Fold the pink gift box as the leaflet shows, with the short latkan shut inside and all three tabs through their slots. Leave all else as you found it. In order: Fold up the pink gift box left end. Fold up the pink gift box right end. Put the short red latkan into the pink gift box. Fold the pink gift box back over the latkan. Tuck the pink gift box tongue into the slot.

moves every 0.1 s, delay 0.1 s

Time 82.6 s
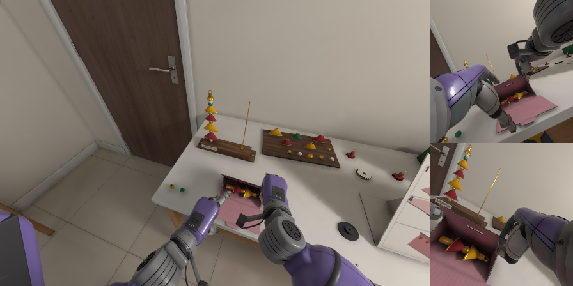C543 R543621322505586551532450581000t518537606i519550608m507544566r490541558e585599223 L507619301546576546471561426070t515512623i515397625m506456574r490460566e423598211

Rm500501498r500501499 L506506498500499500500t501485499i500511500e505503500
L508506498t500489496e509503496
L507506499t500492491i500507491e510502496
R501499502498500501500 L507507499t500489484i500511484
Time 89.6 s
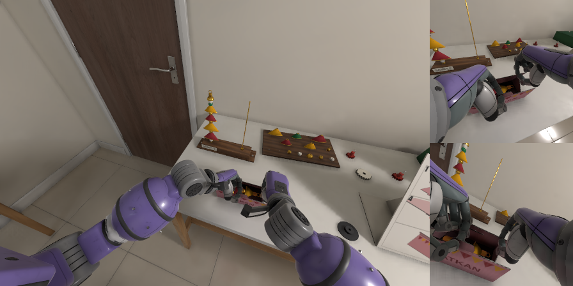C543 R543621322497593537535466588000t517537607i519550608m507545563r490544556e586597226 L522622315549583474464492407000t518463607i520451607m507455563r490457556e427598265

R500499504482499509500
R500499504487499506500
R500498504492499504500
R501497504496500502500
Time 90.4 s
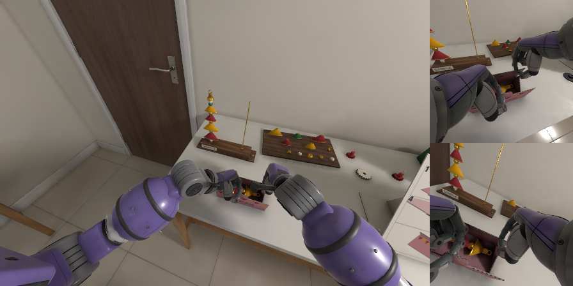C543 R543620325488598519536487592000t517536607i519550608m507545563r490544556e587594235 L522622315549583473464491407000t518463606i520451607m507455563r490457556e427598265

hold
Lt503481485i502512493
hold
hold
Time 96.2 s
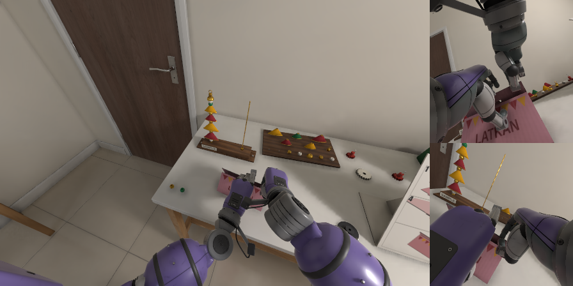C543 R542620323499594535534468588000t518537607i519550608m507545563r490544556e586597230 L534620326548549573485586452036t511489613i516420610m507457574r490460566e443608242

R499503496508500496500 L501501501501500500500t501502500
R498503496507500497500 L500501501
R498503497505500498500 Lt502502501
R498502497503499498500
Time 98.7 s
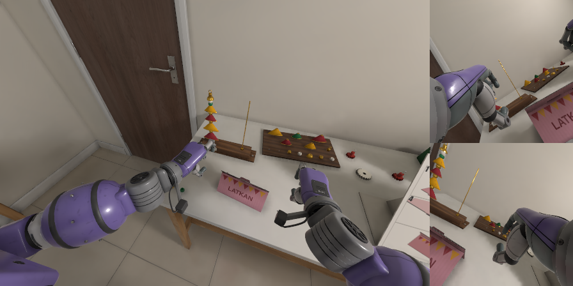C543 R563605315509588547533453582014t518526606i517567608m507543574r490540565e601587218 L496600336542576550459565436034t515487609i516420610m507457574r490460566e399579263

R514495498 L499500501
R506498499500501500500
L500500500
R500500500
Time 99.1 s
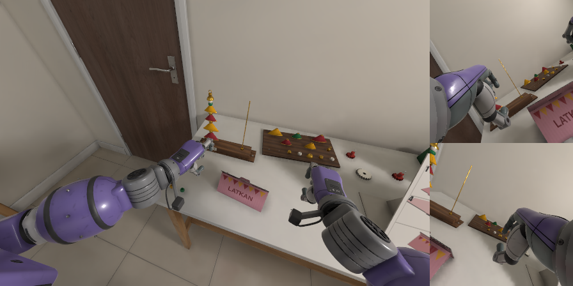C543 R567603314510588546534454582014t518526606i517567608m507543574r490541566e605583216 L495600336542576549458564436034t515487609i516420610m507457574r490460566e397577264

hold
hold
L500500500
hold
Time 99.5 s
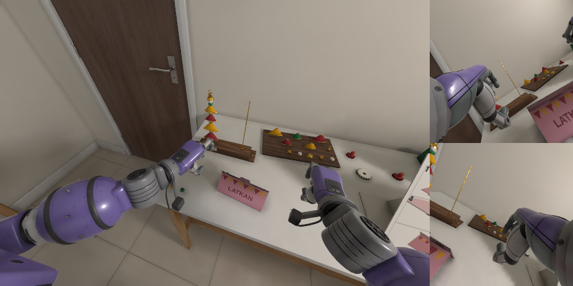C543 R568603314510588546534453582014t518526606i517567608m507543574r490541566e605583216 L495600336542576549458564436034t515487609i516420610m507457574r490460566e397577264

hold
hold
hold
hold
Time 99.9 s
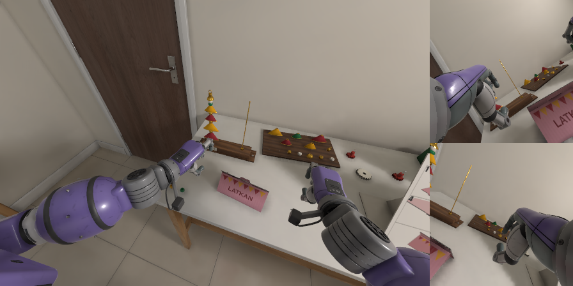C543 R568603314510588546534453582014t518526606i517567608m507543574r490541566e605583216 L495600336542576549458564436034t515487609i516420610m507457574r490460566e397577264

done
